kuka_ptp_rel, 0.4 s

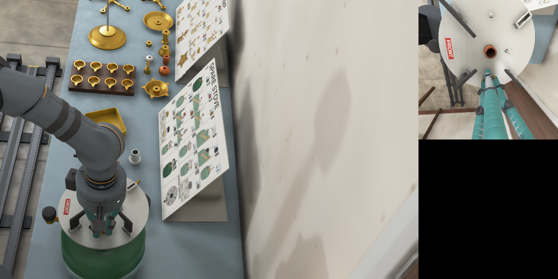R joints 43 -41 21 112 -14 55 -153, 506 -122 278, 1 1 -100, 71 71 1, 16. Torso joints 829. Camera 568 -783 1391, 13 64 -76, 99 -3 15

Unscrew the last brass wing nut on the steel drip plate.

PTP_REL {A1 -0.23, A2 0.04, A3 0.02, A4 -0.07, A5 -0.46, A6 0.22, A7 0.31}
GRIP(27.0)
